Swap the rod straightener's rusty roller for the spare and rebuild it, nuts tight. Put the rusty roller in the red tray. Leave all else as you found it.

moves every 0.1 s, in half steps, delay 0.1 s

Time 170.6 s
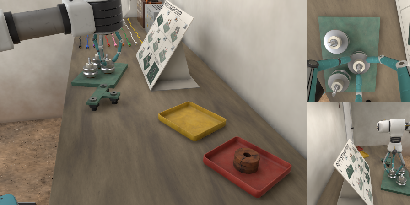C527 R453598536500600500579500438045t500471700i524514699m474515700e465533448

R497456499
R496440502i498499500
R496440502
R496452502m501500500
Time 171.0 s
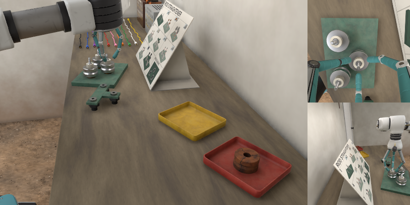C527 R453591536500600500579500438042t500473700i524514700m476513700e464529448

R498466492500498500500
R498480474500494500500
R500488444500486500500t500495500i504502500m496502500
R500498405500478500500t500489500i509505500m491505500
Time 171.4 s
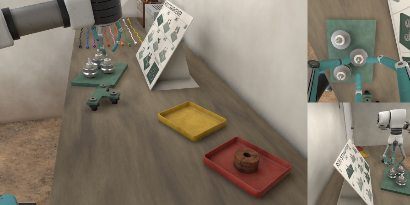C527 R453586534500600501580500440041t500473700i523514700m477513700e465528445

R503510375500470500500t500489500i510505500m490506500
R502522357498466501500m493504500
R503530354498464501500
R503536354497464499500
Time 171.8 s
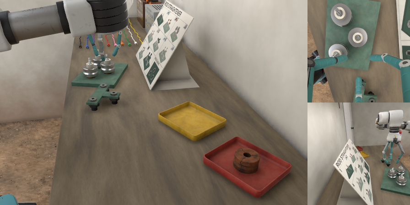C527 R453588513500600501589500454063t500462700i533519700m467519700e471531424

R503536354497464499500
R503538354498464501500
R502534368498468501500e493522364
R502528391498474501500
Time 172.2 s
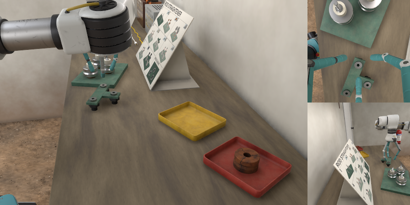C527 R454594489501600501597500474064t500462700i533519700m467519700e472536400

R498518427498482501500
R498508461
hold
hold
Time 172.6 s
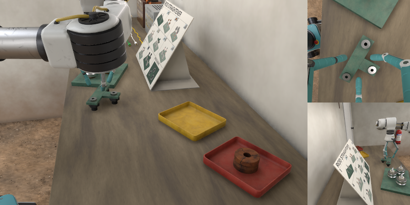C527 R455597477500600501599500484064t500462700i533519700m467519700e471537390

hold
R498508501
R498520501
R498536501
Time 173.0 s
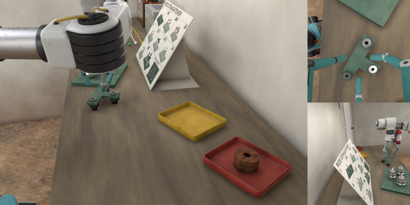C527 R455598476500600500599500484064t500462700i533519700m467519700e471538390

R498544501
R497540499
R497530499
hold
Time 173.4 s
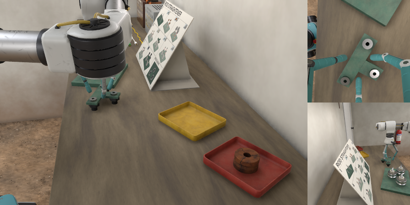C527 R455605476500600500599500484064t500462700i533519700m467519700e471540390

hold
hold
Rt500503500i497499500m503498500
Rt500505500i495498500m505497500
Rt500505500
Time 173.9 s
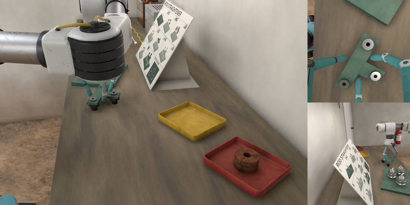C527 R455607476500600500599500484061t500463700i532518700m468519700e471541389

Rt500506500i495497500m505497500
Rt500506500i495497500m505497500
Rt500513497i484491496m516491496
R498498501t500525492i469482488m530482488
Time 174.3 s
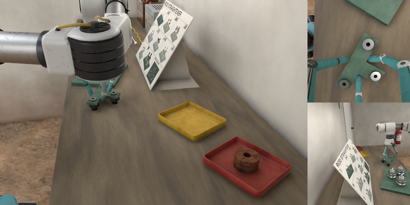C527 R455607476500600500599500484048t500469700i526515700m474515700e471541389

Rt500527491i470481488m529482488
Rt500520494i479485492m520485492
Rt500516496i483486494m516487494
Rt500514497i486487495m514488495
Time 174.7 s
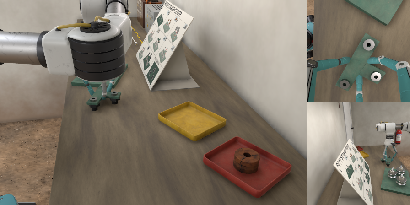C527 R455607476500600500599500484042t500471699i522515699m478514698e471541389

Rt500513497i487488495m513489496
Rm512489496
Ri488489496
hold
R496492502t500515496i487488495m512488495
R496484502
R494470510
R491454527t500517496i486487495m514487495
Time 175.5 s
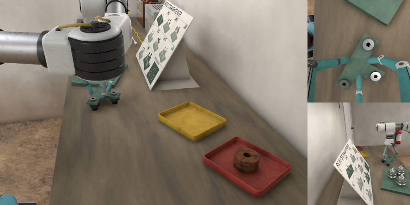C527 R455606476500600500599500484042t500470699i522514699m478514699e471541389

R485444550t500518495i485486494m515486494
R481438573
R476436584t500517496
R477438591499498498500e505468597
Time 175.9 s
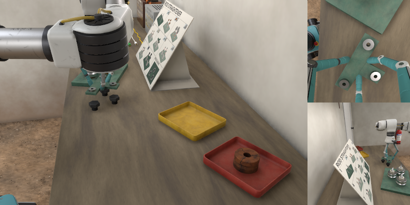C527 R454599483500600500599500484042t500470699i522514699m478514699e472538397

R475440592i484485494m515485494e500464592
R476444593
R475452596
R475466599i487485494m514486494
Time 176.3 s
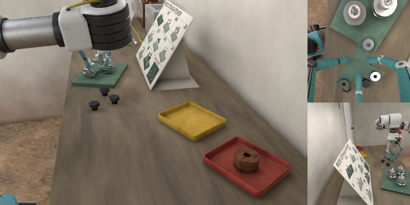C527 R450589500500600500599500485042t500469699i522513699m477513699e472531419

R473478604
R473486604t500517496i488486495m513487495
R472490607
R474492606
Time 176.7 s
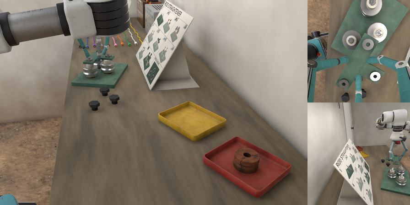C527 R446585518500600499599500484042t500469699i522513699m478513698e469529436

R475496601
R476502589
R480506566
R486508539
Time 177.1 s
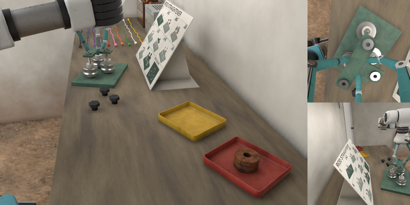C527 R442586534500600499599500484042t500469699i522513699m478513698e463529451

R493506517
R497502504
Ri488485495m512487496
hold
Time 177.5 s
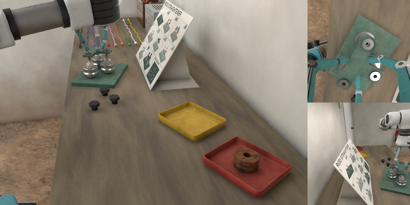C527 R442588538500600500599500484042t500469699i522513699m478513698e462529452

hold
R497496499t500517496i489486495m510487495
R497498499500498500500
R497502499t500516496i491487496m509488496
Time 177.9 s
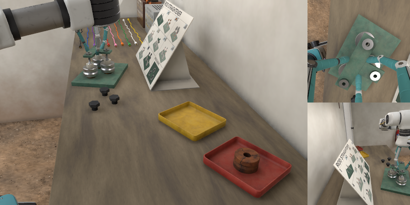C527 R442588538500600500599500485042t500469699i523512699m478512699e462529452

R496506500
R496508500t500517496i489486495m510487496
R496508500t500519495i488485495m511486495
hold
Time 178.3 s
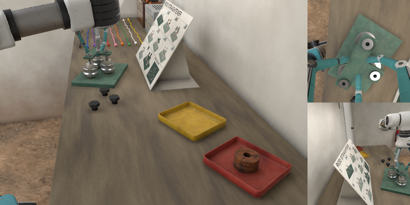C527 R442590538500600500599500485042t500469699i523512699m478512699e463530452

hold
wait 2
R497500499
R497506499
R497514499
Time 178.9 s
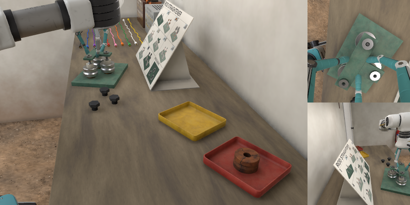C527 R442591538500600500599500485042t500469699i523512699m478512699e463531452

R497518499
R496518500i489485495m510485495
R496512500
R496506502
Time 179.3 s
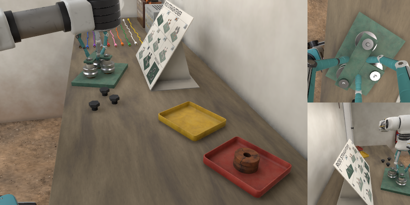C527 R442594537500600500599500485042t500468699i523512699m478512699e463533452

Rt500520495i489484494m511485495
hold
hold
R497500499t500510498i494492498m506492498
Rt500501500i500500501m501500500
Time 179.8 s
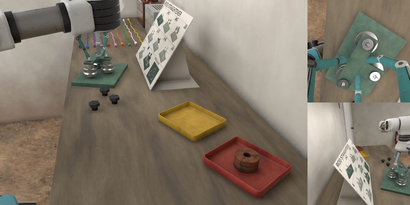C527 R442595537500600500599500485044t500467699i523513699m477512699e463533452

Rt500499500i501501500m499501500
Rt500499500i501501500m498501500
Rt500498500i502500500m498500500
Rt500498500i502501500m497501500
Rt500493500i510505500m490505500
Rt500494500i509506500m492505500
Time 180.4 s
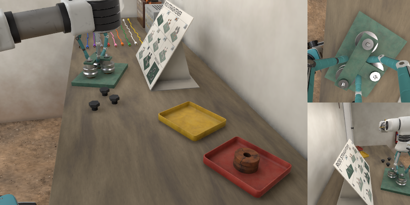C527 R442595537500600500599500485048t500465699i525514699m475513699e463533452

Rt500497500i507504500
Rt500501500
hold
R496496502
R496488502m499501500
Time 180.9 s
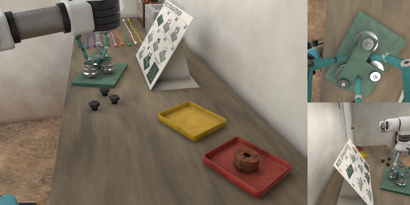C527 R442595537500600500599500485064t500461699i533519699m467518699e463533452

R496472502
R497456499
R497442499
R496444497
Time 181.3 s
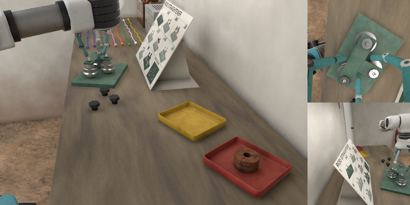C527 R442591538500600500599500485065t500461699i533519699m466519699e463532452

R498454496500498500500
R504470478500492500500
R514484443500482500500
R526492406500472500500t500505500i496498500m504498500e537502411
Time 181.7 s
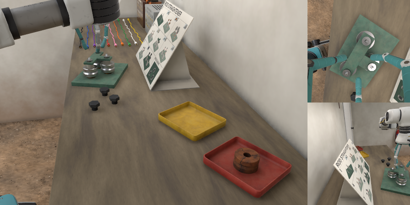C527 R442584536500600500599500488065t500461699i533519699m466519699e463528452

R532500375500464500500t500510500m508496500e544508380
R537512364500458500500t500505500m504498500
R537530362498456501500t500505500i496498500m503498500
R533552368498456501500i496498500m502499500
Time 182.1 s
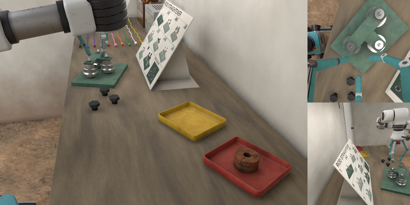C527 R449585513500600501599500512053t500468699i529517699m472516699e471530428

R531574378497456499500
R527580396497458499500t500508498i490494498m510494498
R520572417497466499500t500500501i499500500m501500500
R512550444498476501500t500498501
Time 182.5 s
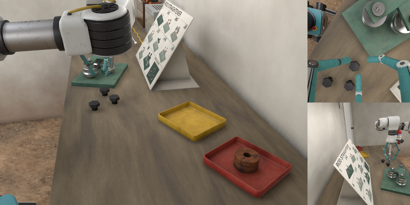C527 R454598494500600500594500535037t500475698i522512698m479512698e473538408

R503526471t500496501
Rm498501501
hold
hold
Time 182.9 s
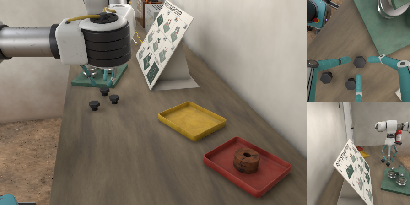C527 R455602490500600500591500541046t500471700i525515699m474515699e473540404

R501506502499496498500
R503516501500490500500
R503530501500488500500
R502536499500490500500t500502500i499499500m502498500
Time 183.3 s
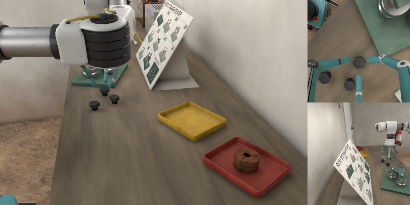C527 R455604490500600500590500544046t500471699i525515699m474515699e473541404

R500532500t500504499i496497499m505497499
R498522501t500515496i483490495m518490494
Rt500501500i500500501m501500500
Ri503502502
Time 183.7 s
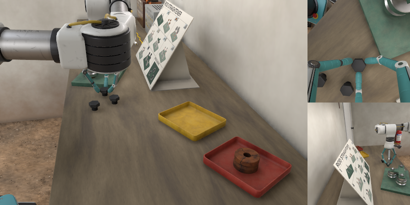C527 R456609490500600500589500546028t500479697i518510697m483510697e473543404

Rt500493502i507504503m492504503
R498500501t500517495i478487492m521487493
Rt500538485i454473477m546473477
Rt500501501i499500501m501500501
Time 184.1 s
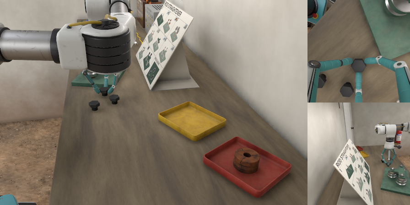C527 R456609490500600500589500546026t500480698i516509698m484509698e473543404

Rt500513497i482489494m518490494
R496496500500498500500t500531488i459476479m540477479
Rt500546476i444467461m556468461
Rt500542479i448470466m552470466
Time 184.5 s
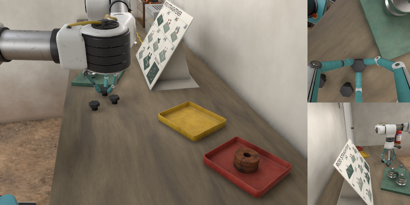C527 R456609490500600500588500547024t500481698i516509698m484509698e473543404

R498498501t500537483i451471469m549471469
Rt500535485i452470470m548470470
Ri451470469m549470469
hold
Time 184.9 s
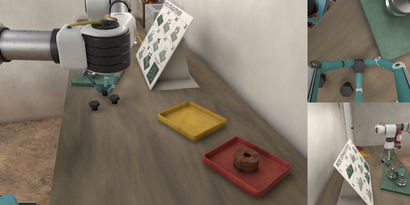C527 R456609490500600500588500547023t500483696i515510698m484510698e473543404

hold
R495484507500498500500
R493466517500494500500
R486442548500480500500e502470546
R479428576499466498500
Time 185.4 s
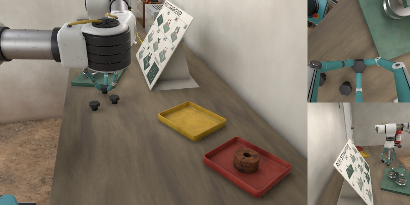C527 R455606492500600500587500549023t500483696i515510698m484510698e473543405

R471420605499454498500
R467418619499448498500
R466418626500446500500
R466422626502444499500
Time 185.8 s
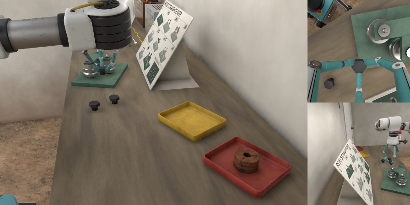C527 R451593509500600499572500569023t500483696i515510698m484510698e472536421

R466432630502444499500
R465446633502444499500
R463466638502446499500
R463484638502448499500
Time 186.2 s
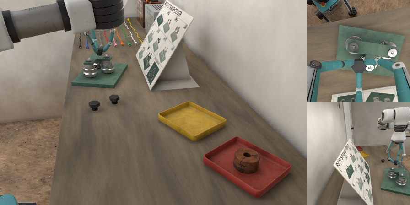C527 R446582534500600500542500591023t500483696i515510698m484510698e464528449

R469502618502454499500
R474510590502464499500
R484510551502478499500
Rt500534486
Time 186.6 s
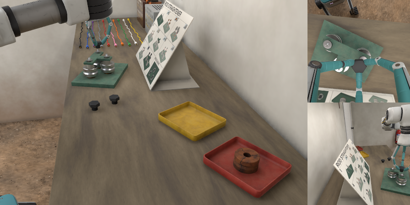C527 R442583550500600499522501598023t500483696i515510698m484510698e456528463

hold
hold
R498498501502498499500
R498500501500494500500t500534486i452471470m549472470
